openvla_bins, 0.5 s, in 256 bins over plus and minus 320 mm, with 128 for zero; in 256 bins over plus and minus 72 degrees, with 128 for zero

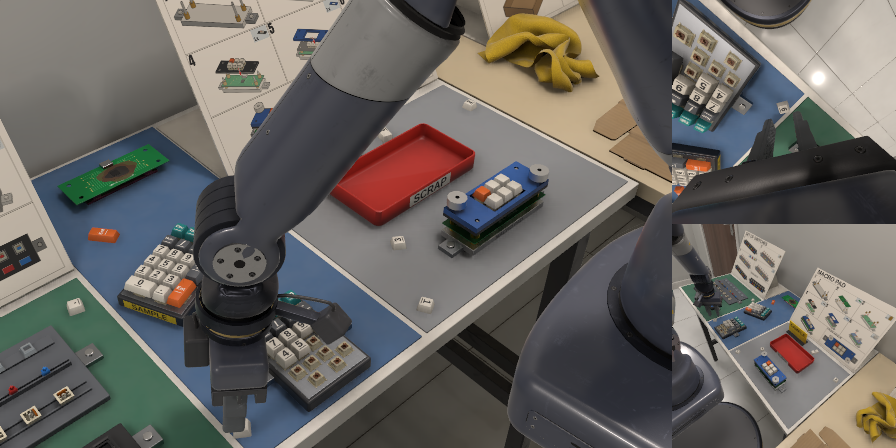R -100 175 761, -11 76 64, 17 65 -74, 28. Base. Camera 1477, 0 -75 -66

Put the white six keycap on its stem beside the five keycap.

128 129 128 128 128 129 65 128 128 128
